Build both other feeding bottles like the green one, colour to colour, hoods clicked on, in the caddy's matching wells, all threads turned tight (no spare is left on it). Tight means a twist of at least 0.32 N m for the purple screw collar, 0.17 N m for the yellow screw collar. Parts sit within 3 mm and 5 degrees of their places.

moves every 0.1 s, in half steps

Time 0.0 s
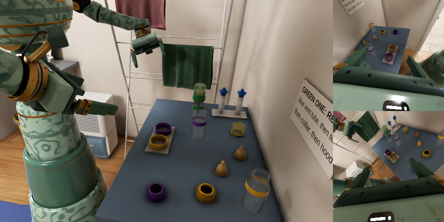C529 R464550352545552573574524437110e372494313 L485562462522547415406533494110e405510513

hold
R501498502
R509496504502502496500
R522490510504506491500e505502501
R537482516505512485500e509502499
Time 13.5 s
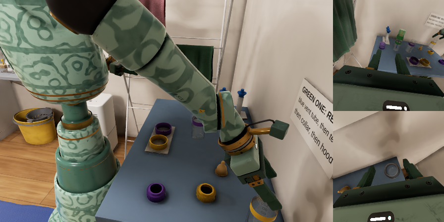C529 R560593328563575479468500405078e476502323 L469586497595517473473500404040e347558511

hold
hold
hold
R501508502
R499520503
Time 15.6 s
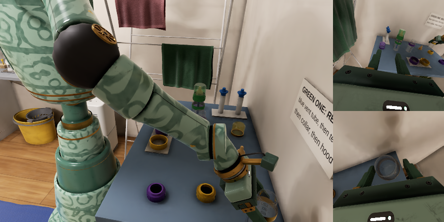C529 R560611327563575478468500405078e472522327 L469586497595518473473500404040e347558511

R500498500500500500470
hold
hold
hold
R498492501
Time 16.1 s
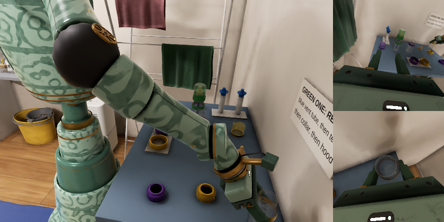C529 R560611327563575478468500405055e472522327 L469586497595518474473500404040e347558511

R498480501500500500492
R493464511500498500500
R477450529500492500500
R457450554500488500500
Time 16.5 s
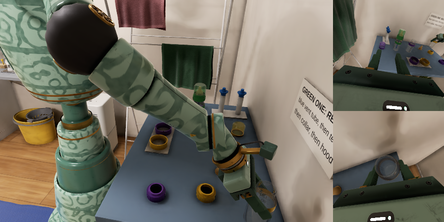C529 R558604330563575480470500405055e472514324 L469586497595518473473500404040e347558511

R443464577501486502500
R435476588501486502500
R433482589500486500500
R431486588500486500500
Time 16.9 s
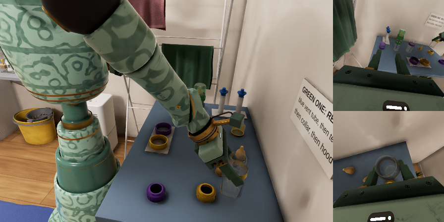C529 R545598347565575486480499402055e475501323 L469586497595517474473500404040e347558511

R431488588500488500500
R432490590500488500500
R432492590502488499500
R433494589503490501500
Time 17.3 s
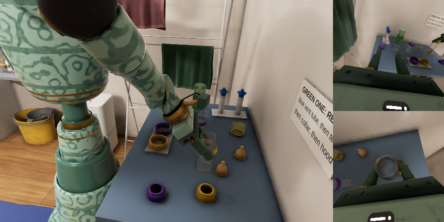C529 R531595366566575492488499401055e473505322 L469586497595518474473500404040e347558511

R433496589501490502500e459576501
R432498590500488500500e450588506
R431500588502488499500
R432502590502488499500
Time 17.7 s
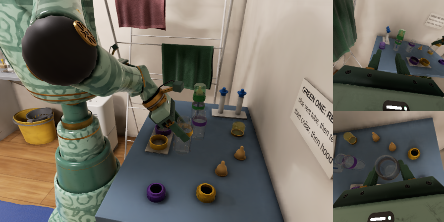C529 R516595385566575497496500400055e463522324 L469586497595517473473500404040e347558511

R433504589500486500500
R434510586500486500500
R440516580500486500500
R452520565500486500500
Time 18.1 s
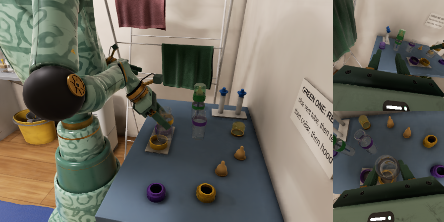C529 R503597404566575503506499400055e454541332 L469586497595518474473500404040e347558511

R470522540503490501500
R485518518503494501500
R496510505
hold
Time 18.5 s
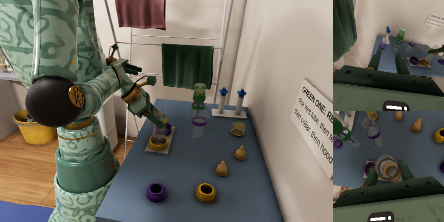C529 R499601409566575507511500401055e451545335 L469586497595518473473500404040e347558511

hold
hold
R500508500
R500520500
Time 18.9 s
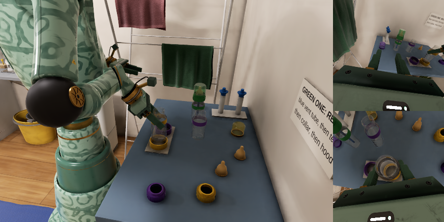C529 R499602409566575507511500401055e451545335 L469586497595518473473500404040e347558511

R500530500
R500536500
R500532500
R500522500
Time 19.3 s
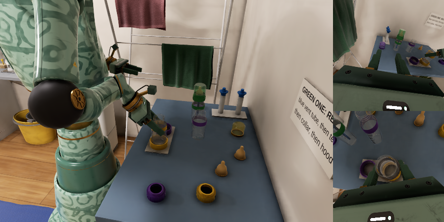C529 R499609409566575507511500401055e451547337 L469586497595518474473500404040e347558511

R500510500
hold
hold
R500500500500500500500
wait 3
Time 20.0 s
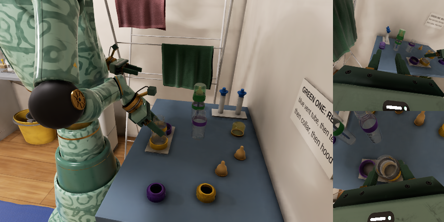C529 R499609410566575507511500401055e451547337 L469586497595517474473500404040e347558511

R500500500500500500514
hold
hold
hold
R500498500
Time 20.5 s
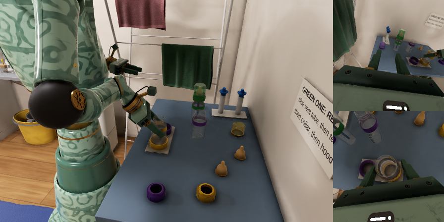C529 R499609410566575507511500401069e451547337 L469586497595517473473500404040e347558511

R500490500
R500478500
R500452500501500502500
R500426500
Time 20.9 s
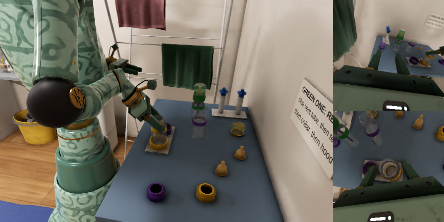C529 R499602409566575507511500401069e451546336 L469586497595517473473500404040e347558511

R521420513
R548426532499500498500
R571440547500500496500
R582454554
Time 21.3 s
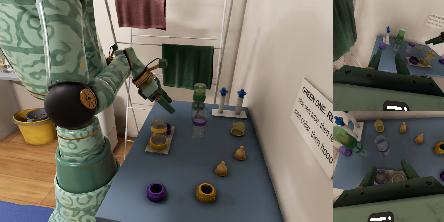C529 R510588417567574507511500401069e456549340 L469586497595517474473500404040e347558511

R587464556
R587470556501498497500
R586474557
R587476559501500497500
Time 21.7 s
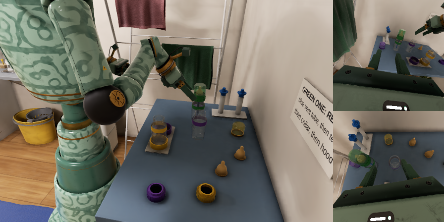C529 R529581429567574508511500401069e467557355 L469586497595518474473500404040e347558511

R588478558501500497500
R589480559
R588484558501500497500
R589486559
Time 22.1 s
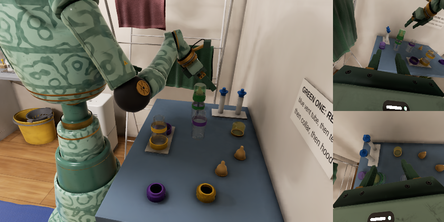C529 R548578441568573507511500401069e480557371 L469586497595518474473500404040e347558511

R588490558501500497500
R589492559
R589496559501498497500
R591500558502498496470
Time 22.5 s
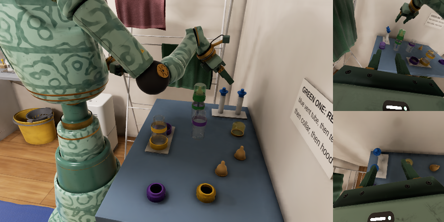C529 R567576454569572508512500401069e492551386 L469586497595518474473500404040e347558511

R590506557501500495500
R587514556
R580526551
R569538544501500497500
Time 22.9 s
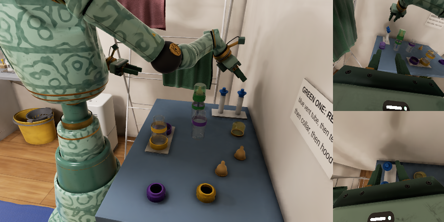C529 R585580466570571508511500401039e501542403 L469586498595518474473500404040e347558511

R545540527
R522534510
R507524500501498497500
hold
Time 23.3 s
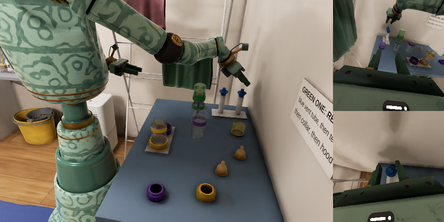C529 R590586469571570509512500401039e502537411 L469586497595518474473500404040e347558511

hold
hold
hold
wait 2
R498502501
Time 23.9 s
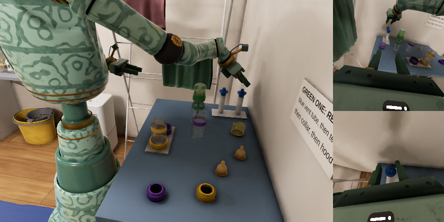C529 R590586468571570509512500401039e502538411 L469586497595517473473500404040e347558511

hold
hold
hold
R499512498
R499526498
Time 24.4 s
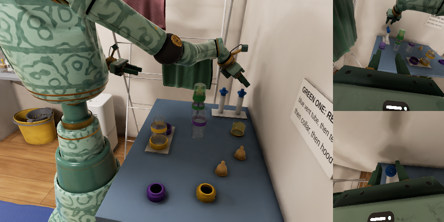C529 R590587468571570509512500401039e502538411 L469586497595517473473500404040e347558511

R497534499
R498530501
R500518500
hold
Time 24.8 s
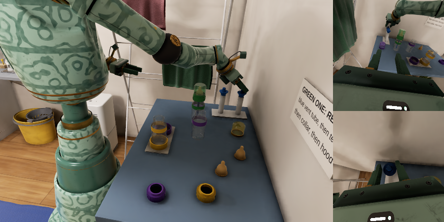C529 R590593468571570509512500401039e501538414 L469586498595518474473500404040e347558511

hold
hold
R499500498500502500471
hold
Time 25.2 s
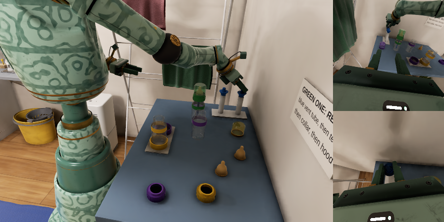C529 R590593468571570508512500401013e501538414 L469586497595518473473500404040e347558511

R498500501
hold
R498494501
R500482500500500500496
R500462500
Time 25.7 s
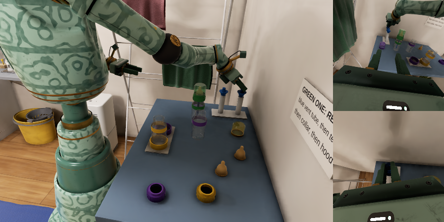C529 R589592469571570508512500401013e501538413 L469586498595518473473500404040e347558511

R500440500
R500422500
R501410497500498500500
R500410500
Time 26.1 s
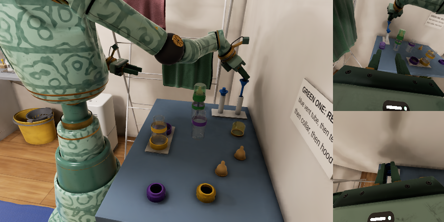C529 R589577468571570509512500401013e503537409 L469586497595517473473500404040e347558511

R500414500
R500428500
R500450500
R500474500
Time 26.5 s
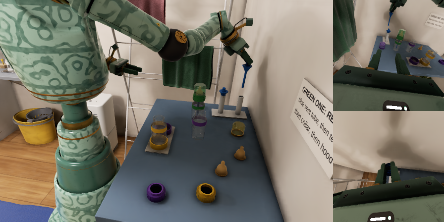C529 R589562468571570509512500401013e505534408 L469586498595517473473500404040e347558511

R500488500
hold
hold
hold
B496496496
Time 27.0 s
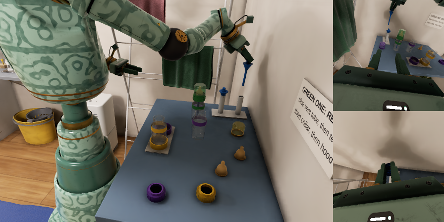C529 R589560468571570509512500401013e505534408 L469586497595517473473500404040e347558511

B490489489
B483482482
B477476476
B472471472
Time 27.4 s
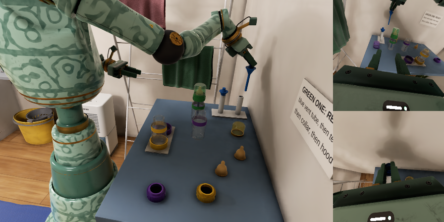C529 R587561451571570505507500400013e500534394 L468586486593518469468500405040e347558505

B470469470
B470470470
B473472472
B477475476
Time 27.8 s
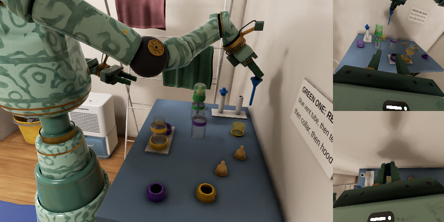C529 R580560418572570499499500400013e489534369 L465586463590517461460500408040e346558493

B482481481
B489489488
hold
hold
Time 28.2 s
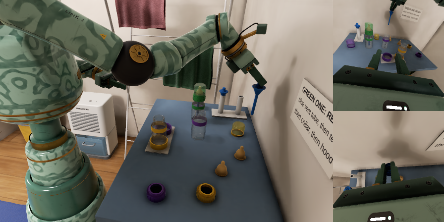C529 R577560404572570496495500400013e484534359 L463586453589517458457501410040e346558488

hold
hold
hold
hold
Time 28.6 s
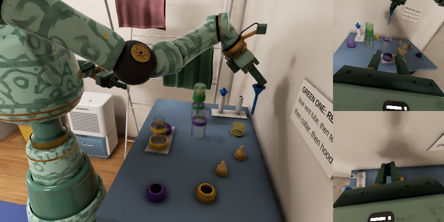C529 R577560404572570496495500400013e484534359 L463586454589518457457500410040e346558488

hold
hold
hold
R489492502500498500500
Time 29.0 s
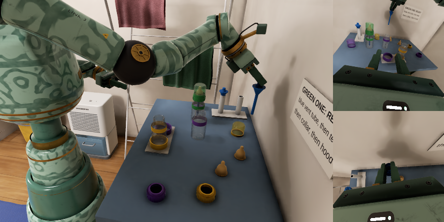C529 R577561405572570496495500400013e484534359 L463586454589518457457500410040e346558488

R475484505500496500500
R449486511500490500500
R424492516500488500500
R404498518500488500500
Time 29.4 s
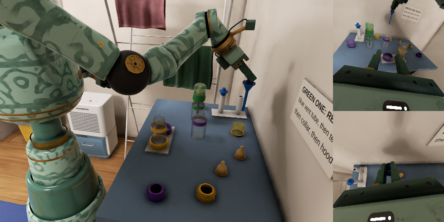C529 R567558407572569501501500400013e480539355 L464586454589518457457500410040e346558488

R396502520500488500500
R393506522498488501500
R393510522498490501500
R393512522501490502500
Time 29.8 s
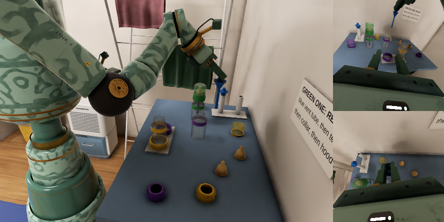C529 R545559412572569507509500400013e471549350 L463586454589517457457500410040e346558488

R393512522501490502500
R392512521498490501500
R393512522498490501500e443542510
R393512522500492500500
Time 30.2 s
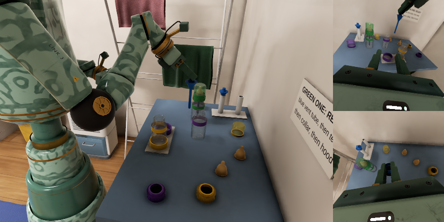C529 R522561416571570512517500401013e460558350 L463586454589518457457500410040e346558488

R393512522500492500500
R399512521500492500500
R410510519500494500500
R435508514498496501500
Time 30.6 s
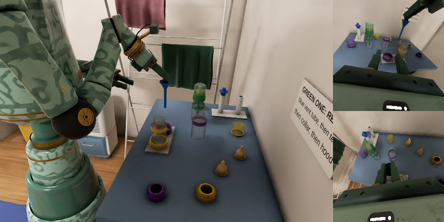C529 R501564421570569516522500403013e449565352 L463586454589517457457500410040e346558488

R457504509
R480502505501498502500
hold
R500500500500500500500
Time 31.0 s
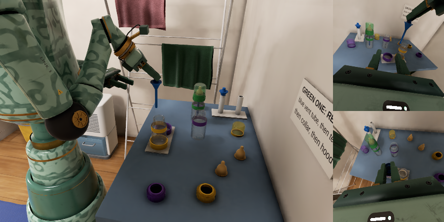C529 R495564422570570517524500403013e445566353 L463586454589517457457500410040e346558488

hold
R501500497
R502500487
R506500474
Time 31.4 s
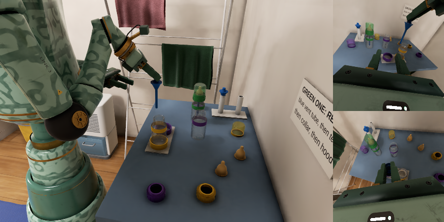C529 R496564421570570517523500403013e445566352 L463586454589517457457500410040e346558488

R510502457
R513506446
R513518454
R508532470
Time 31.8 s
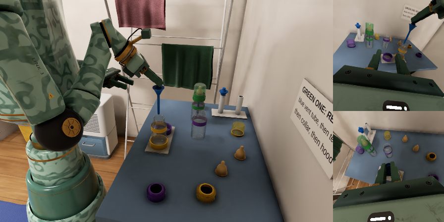C529 R498566411570569517524500403013e446564341 L463586454589517457457500410040e346558488

R504550486
R500566496
R499576498
R499576498
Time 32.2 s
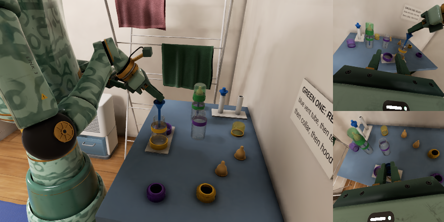C529 R498580410570569517523500403013e446562332 L463586454589517457457500410040e346558488

R500562500
R498544501
R498530501
R499524498
